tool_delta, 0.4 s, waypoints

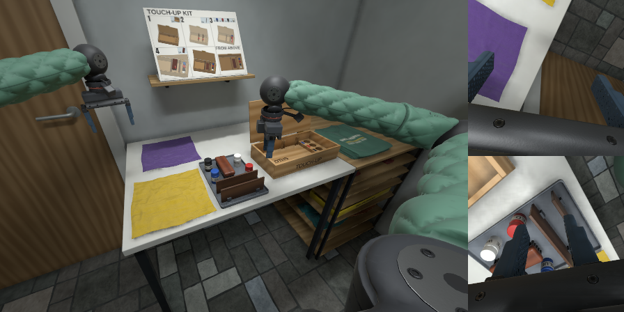R 121 347 574, 0 100 0, 6 0 -100, 40. L -434 274 635, 0 100 0, -82 0 -57, 110. Base. Head -35 32. Camera 521, 0 54 84, 100 0 0

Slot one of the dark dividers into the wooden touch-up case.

R433533546500500467496 L500500500 B500500500 E501500
